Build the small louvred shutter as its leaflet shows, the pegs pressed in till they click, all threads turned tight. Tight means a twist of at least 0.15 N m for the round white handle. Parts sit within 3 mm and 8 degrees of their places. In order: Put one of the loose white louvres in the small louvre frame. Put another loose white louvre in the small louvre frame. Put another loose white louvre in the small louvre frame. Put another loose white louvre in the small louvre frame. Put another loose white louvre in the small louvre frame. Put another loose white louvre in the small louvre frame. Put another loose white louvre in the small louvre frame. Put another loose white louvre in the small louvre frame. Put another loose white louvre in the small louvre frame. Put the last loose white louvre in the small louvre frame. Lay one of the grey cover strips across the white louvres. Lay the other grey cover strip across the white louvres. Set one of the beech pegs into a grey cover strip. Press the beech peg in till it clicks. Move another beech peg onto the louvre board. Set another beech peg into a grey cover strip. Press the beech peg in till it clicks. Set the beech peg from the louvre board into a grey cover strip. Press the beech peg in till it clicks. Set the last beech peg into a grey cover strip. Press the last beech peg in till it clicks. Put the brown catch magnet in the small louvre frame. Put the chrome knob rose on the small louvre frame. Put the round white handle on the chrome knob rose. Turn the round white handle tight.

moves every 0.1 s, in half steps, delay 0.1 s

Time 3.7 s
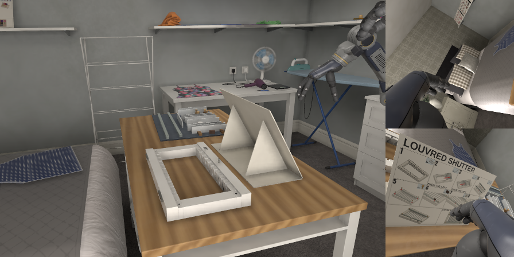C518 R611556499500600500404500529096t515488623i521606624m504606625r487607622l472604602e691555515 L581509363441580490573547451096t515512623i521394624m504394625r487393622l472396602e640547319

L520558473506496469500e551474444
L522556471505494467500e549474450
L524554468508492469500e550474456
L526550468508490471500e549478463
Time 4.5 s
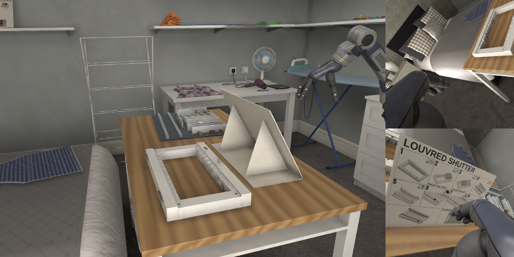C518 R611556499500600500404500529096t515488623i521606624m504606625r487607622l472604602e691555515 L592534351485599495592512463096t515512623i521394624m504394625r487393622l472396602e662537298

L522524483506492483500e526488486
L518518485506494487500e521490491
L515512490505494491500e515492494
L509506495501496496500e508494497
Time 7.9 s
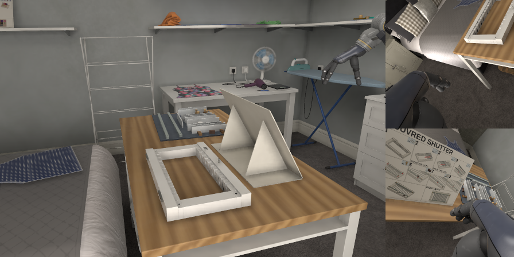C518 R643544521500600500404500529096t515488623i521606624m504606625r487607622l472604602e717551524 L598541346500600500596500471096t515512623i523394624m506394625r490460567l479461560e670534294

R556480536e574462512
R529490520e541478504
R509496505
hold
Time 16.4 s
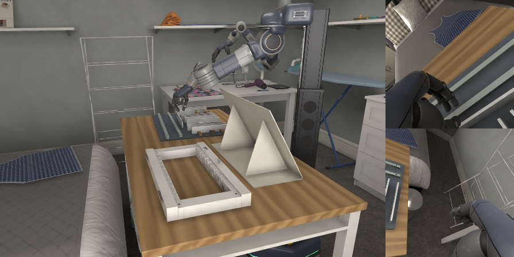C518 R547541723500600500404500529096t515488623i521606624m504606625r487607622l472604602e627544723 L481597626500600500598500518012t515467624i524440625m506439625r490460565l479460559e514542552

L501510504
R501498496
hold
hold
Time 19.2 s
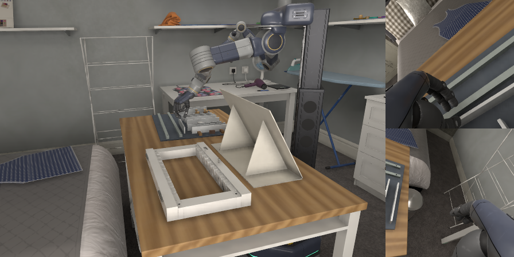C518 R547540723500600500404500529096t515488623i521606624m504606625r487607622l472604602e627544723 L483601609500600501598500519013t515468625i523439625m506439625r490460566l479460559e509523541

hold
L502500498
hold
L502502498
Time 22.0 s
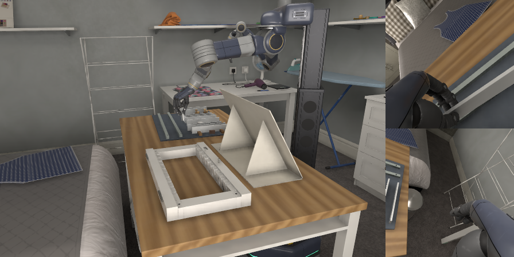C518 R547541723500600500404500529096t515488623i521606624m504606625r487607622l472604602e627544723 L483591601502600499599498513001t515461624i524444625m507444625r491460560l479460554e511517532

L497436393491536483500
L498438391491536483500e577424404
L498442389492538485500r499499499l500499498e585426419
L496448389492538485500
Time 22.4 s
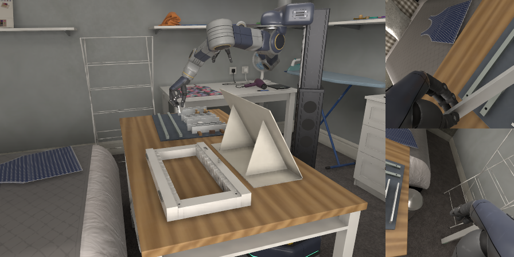C518 R547540723500600500404500529096t515488623i521606624m504606625r487607622l472604602e627544723 L482576574513599489597485483001t515461624i524444625m507444625r490459557l479460552e529496505

L496460385491540483500
L497476381491542481500r500499499l500499499
L499494379491542481500
L499510379491544483500e546522471
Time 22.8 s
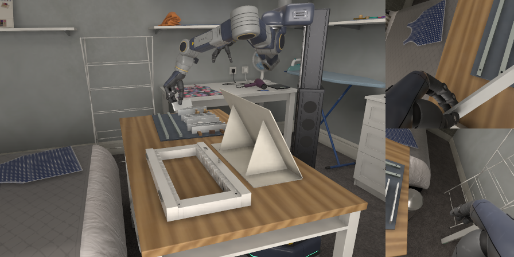C518 R547540723500600500404500529096t515488623i521606624m504606625r487607622l472604602e627543723 L481570551520596479587473460001t515461624i524444625m507444625r490458556l478458551e543491495

L499528381491542483500e531528479
L498542385490540483500e512538488
L498554391490540483500e501542494
L501560395492540485500e497546496
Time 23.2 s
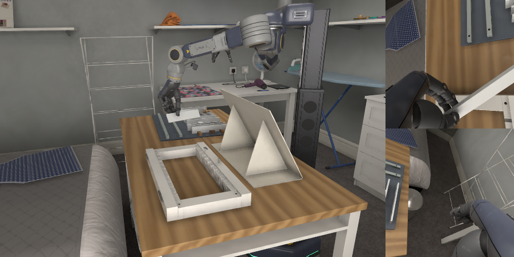C518 R547540723500600500404500529096t515488623i521606624m504606625r487607622l472604602e627544723 L480577524524591466567459438001t515461624i524444625m507444625r490458556l478458551e551498490

L501562395492538485500e488544502
L501564397492538485500
L500568403490538485500
L499568411490534487500
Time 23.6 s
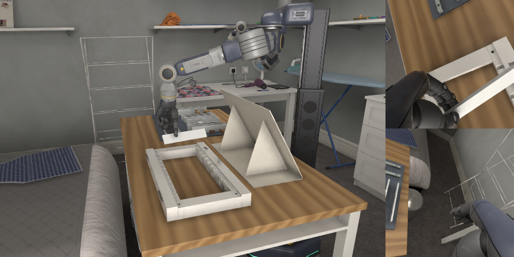C518 R547540723500600500404500529096t515488623i521606624m504606625r487607622l472604602e627543723 L480591501523586454541449425001t515461624i524444625m507444625r490458556l478458551e549508490

L501556435492528489500
L502542459495520493500e476524516
L503522479e487508508
hold
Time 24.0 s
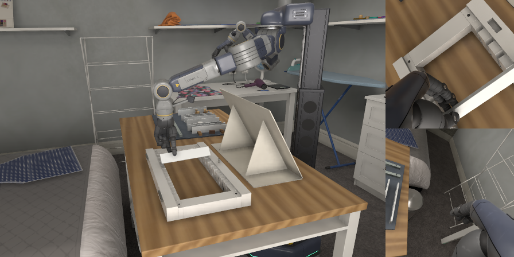C518 R546540723500600500404500529096t515488623i521606624m504606625r487607622l472604602e627543723 L480603487520582447523443421001t515461624i524444625m507444625r490458556l478458551e543517494

hold
L500496502500502500500
hold
hold
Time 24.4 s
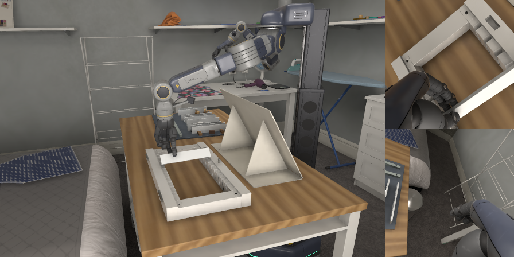C518 R547540723500600500404500529096t515488623i521606624m504606625r487607622l472604602e627543723 L480603487520582446522443421001t516461624i524444625m507444625r490458556l478458551e543517494

hold
hold
hold
L502498502
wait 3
L504498497506500501500
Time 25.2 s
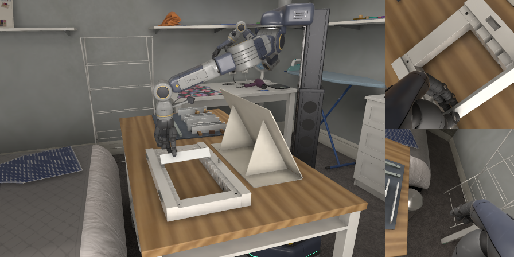C518 R547540723500600500404500529096t515488623i521606624m504606625r487607622l472604602e627543723 L480603488520582446522443421001t516461624i524444625m507444625r490458556l478458551e543517494

L503496495512502500500
L505500493510502499500
L503504495
L503506495
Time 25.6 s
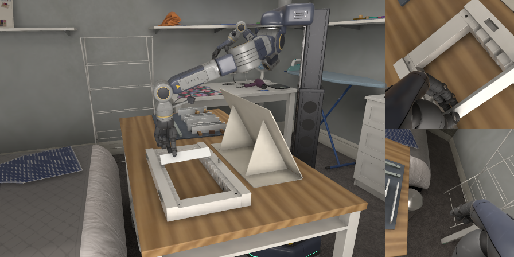C518 R547540723500600500404500529096t515488623i521606624m504606625r487607622l472604602e627543723 L480603487519585451522448418001t516461624i524444625m507444625r490458556l478458551e543518494

L503508493
L501506494
L499504494
L501504496500502502500
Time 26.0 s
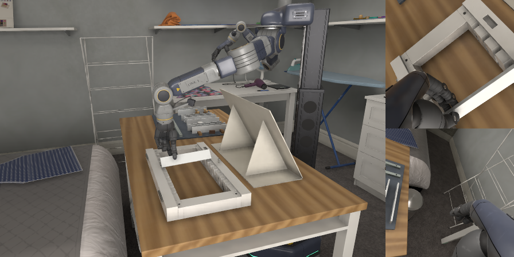C518 R547540723500600500404500529096t515488623i521606624m504606625r487607622l472604602e627543723 L480605485520585451522448418001t516461624i524444625m507444625r490458556l478458551e543520495

L504506497
L506506497498502502500
L504506497499504504500
L504504499
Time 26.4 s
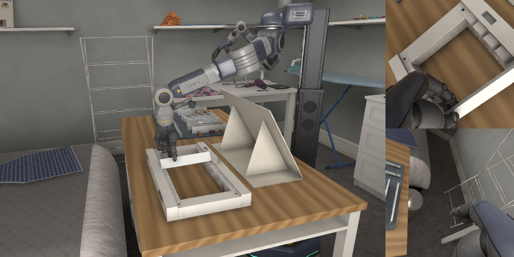C518 R547540723500600500404500529096t515488623i521606624m504606625r487607622l472604602e627543723 L480606485518585451521448417001t516461624i524444625m507444625r490458556l478458551e543521494

L504504497500498502500
L505508493
L507512491498500502500t502490497m499506497r500499500
L505508493
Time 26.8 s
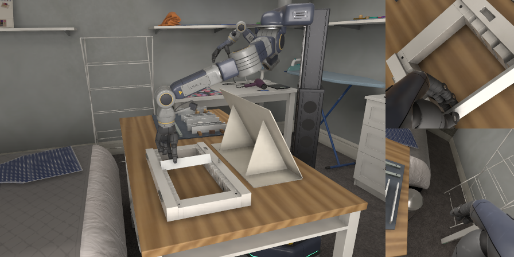C518 R547540723500600500404500529096t515488623i521606624m504606625r487607622l472604602e627543723 L481608484517585451522448417001t516461624i524444625m507444625r490458556l478458551e544522494

L504502497
hold
hold
L503504495502500500500
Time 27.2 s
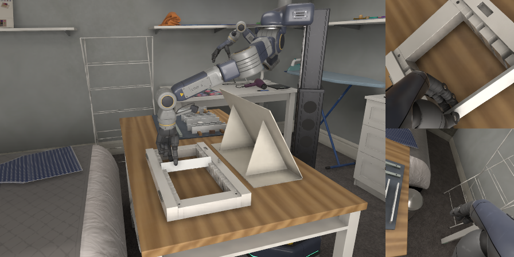C518 R547540723500600500404500529096t515488623i521606624m504606625r487607622l472604602e627543723 L481609483516585450522448418001t516461624i524444625m506444625r490457556l478458551e545522494

L505510491
L505516489
L504516487
L505514489
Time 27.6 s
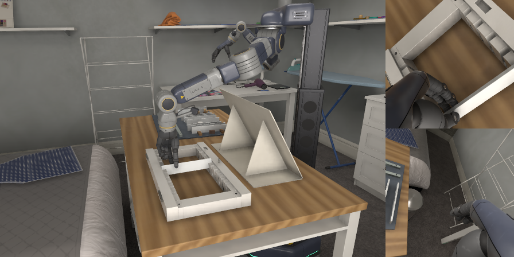C518 R547540723500600500404500529096t515488623i521606624m504606625r487607622l472604602e627543723 L481611481516586451522448417001t516461624i524444625m506444625r490457556l478458551e545524495

L505510493
L503504495
hold
L502498500
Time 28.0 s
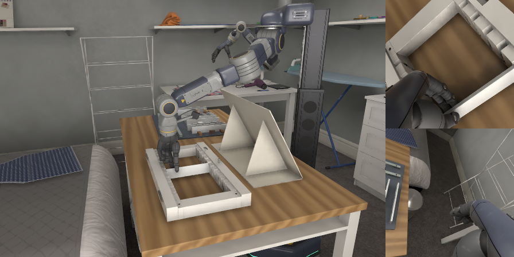C518 R547540723500600500404500529096t515488623i521606624m504606625r487607622l472604602e627543723 L482614479516586451522448417001t516461624i524444625m506444625r490457556l478458551e544526495

hold
Lt501492497i499504498m500504498
Lt500497499i500501499m500501499
Lt500501500i500499500m500499500
Lt500502500i500498500m500498500
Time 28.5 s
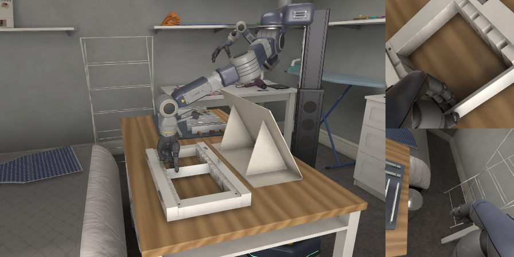C518 R547540723500600500404500529096t515488623i521606624m504606625r487607622l472604602e627543723 L482614479516586451522448417003t516461624i524443625m506443625r490457556l478458551e544526495

Lt500503500i500497500m500497500
Lt500504500i500496500m500496500
Lt500505500i500498500r500501502l500501501
Lr500503503l500502504
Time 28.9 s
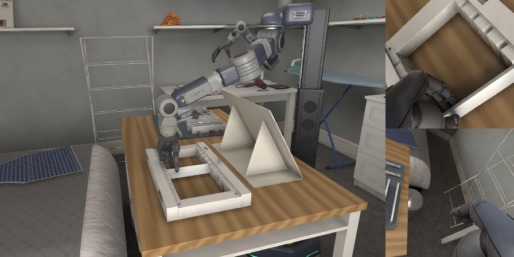C518 R547540723500600500404500529096t515488623i521606624m504606625r487607622l472604602e627543723 L482614479516586451522448417010t516465624i524439625m506440625r490457556l478458551e544526495

L501496504r500502506l501502506
L498474514r500501505l500500504e497480494
L494448525r500501503l500500502e503462490
L490418532504500501500r500500502l500500502e508452487
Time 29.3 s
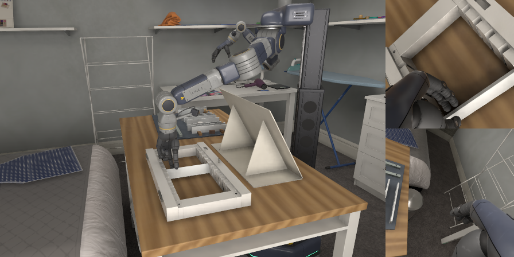C518 R546540722500600500404500529096t515488623i521606624m504606625r487607622l472604602e627544723 L481610481516585451522448417014t516468624i524439625m506439625r490460562l478460556e545524495

L488398540508500503500t499500500r500500502e508448487
L477414564510500503500r500500502e492462497
L463444594510500503500r500500502l500500501e475478512
L453460610510500503500e464488519
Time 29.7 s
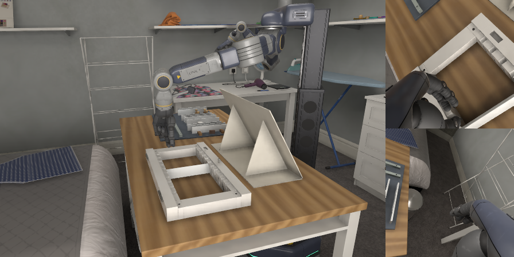C518 R547540723500600500404500529096t515488623i521606624m504606625r487607622l472604602e627544723 L476592493514589456522454414014t515468624i524439625m506439625r490460565l478460558e546514492

L453466612510500503500e459490524
L455468611510502503500l501501501e458494528
L455464611511500505500e450492533
L460470615513500504500e455496535
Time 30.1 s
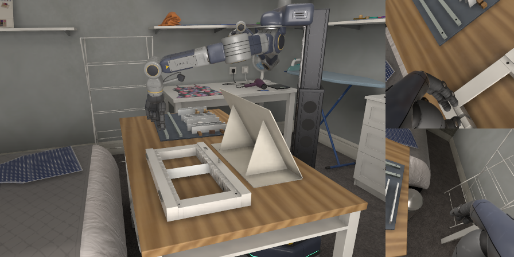C518 R546540723500600500404500529096t515488623i521606624m504606625r487607622l472604602e627543723 L466584519512592463523461411014t515468624i524439625m506439625r490460566l479461559e537511497

L466472616513502504500e455494537
L475478619511502505500e459498536
L483484620511500505500e463502536
L497492622513500504500e470506531
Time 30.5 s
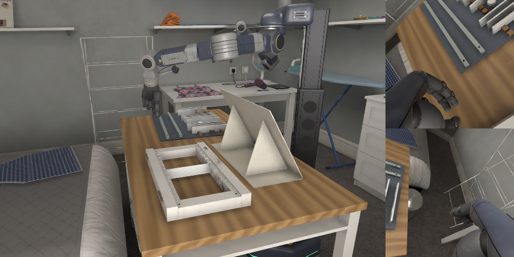C518 R547541723500600500404500529096t515488623i521606624m504606625r487607622l472604602e627544723 L459579545509595471523469408014t515468624i524439625m506439625r490460566l479461559e528510505

L511500622513500504500e477508525
L527508619513500504500e483514521
L537514616513502504500e486514518
L550522610513502504500e488516516
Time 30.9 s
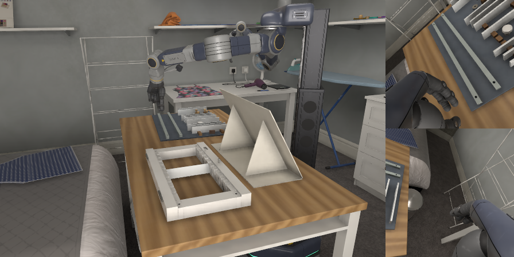C518 R547540723500600500404500529096t515488623i521606624m504606625r487607622l472604602e627543723 L463581576506598481523480405014t515468624i524439625m506439625r490460566l479461559e522512512

L560530605513500504500e492520513
L567534599513500504500e490520516
L572536595511500505500e489522520
L574538592511502505500e485520524
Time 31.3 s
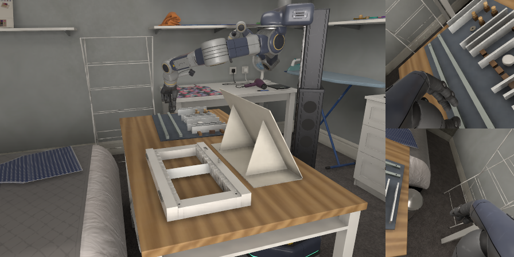C518 R547541723500600500404500529096t515488623i521606624m504606625r487607622l472604602e627544723 L475587596504599488524487404014t515468624i524439625m506439625r490460566l479461559e520515514

L576538592513502504500e481518533
L576538592510500503500e477518540
L571536589510500503500e477522548
L561532574508500503500e480524545
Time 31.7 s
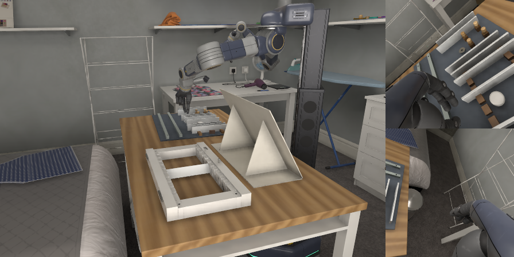C518 R547540723500600500404500529096t515488623i521606624m504606625r487607622l472604602e627544723 L492596618501600496523496403014t515468624i524439625m506439625r490460566l479461559e516519521

L548524556508500503500e487524536
L527512531
hold
hold
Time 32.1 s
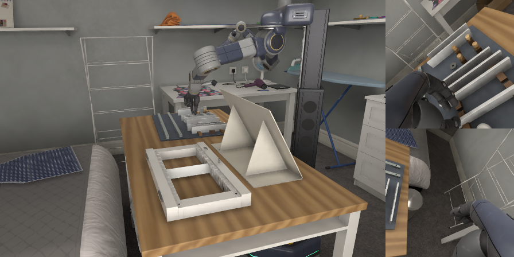C518 R547540723500600500404500529096t515488623i521606624m504606625r487607622l472604602e627544723 L500601628500600500523500403014t515468624i524439625m506439625r490460566l479461559e513523529

L501498496
hold
L502502498
L500518498
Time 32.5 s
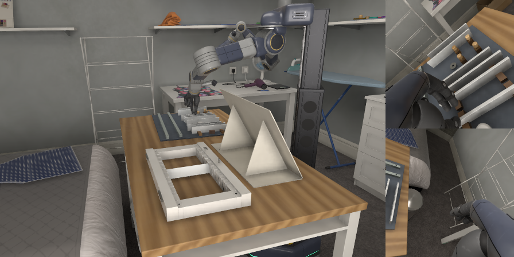C518 R547540723500600500404500529096t515488623i521606624m504606625r487607622l472604602e627544723 L500600628500600500523500403014t515468624i524439625m506439625r490460566l479461559e513523529

L500534498500502500500
L502538498
L501538496
L502530498
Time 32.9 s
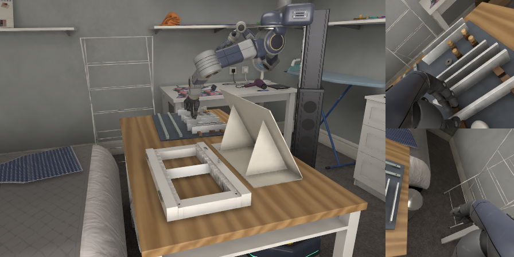C518 R547540723500600500404500529096t515488623i521606624m504606625r487607622l472604602e627544723 L500608628500600500522500402014t515468624i524439625m506439625r490460566l479461559e514527530

L502520498500500500500
L502510498
hold
hold
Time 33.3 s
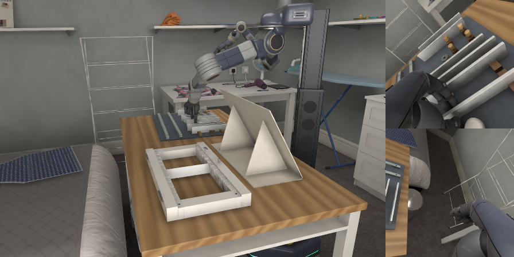C518 R547540723500600500404500529096t515488623i521606624m504606625r487607622l472604602e627544723 L500612628500600500522500402014t515468624i524439625m506439625r490460566l479461559e514530531

hold
hold
hold
L501500496
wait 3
Lt500495500i500504500m500505500
hold
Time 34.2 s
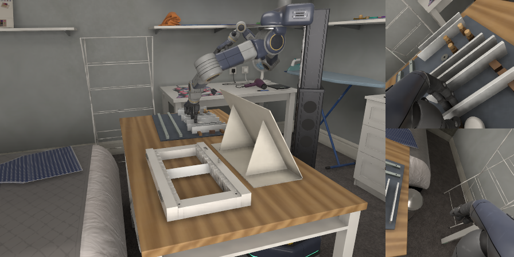C518 R547540723500600500404500529096t515488623i521606624m504606625r487607622l472604602e627544723 L500612627500600500522500402013t515468624i524439625m506439625r490460566l479461559e514530530

Lt500495500i500504500m500505500
Lt500495500i500504500m500505500
Lt500495500i500504500m500505500
L502498498t500499499i499500500m500501499
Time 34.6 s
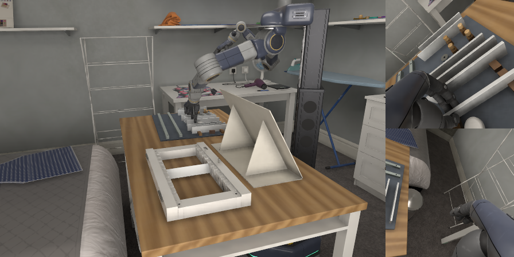C518 R547540723500600500404500529096t515488623i521606624m504606625r487607622l472604602e627544723 L500612628500600500522500402003t515463625i524444625m507444626r490460566l479461559e514530530

Lt501494498i499501499m499503498
Lt501489496i499503498m499504497r500500497l500500498
Lt501488496i499505498m499506497l501500497
Lm500506497r500500497
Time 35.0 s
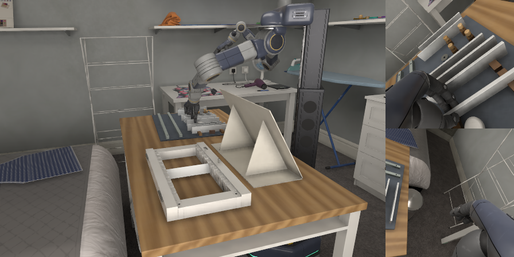C518 R547540723500600500404500529096t515488623i521606624m504606625r487607622l472604602e627544723 L500612627500600500522500402002t515461624i524444625m506444625r490460564l479461558e514530530

L502482500r500500497l501499497e494484503
L502452500r500500497e492466497
L500426488498500500500r500500497l500500498
L497410468496498499500r500500497l500500498
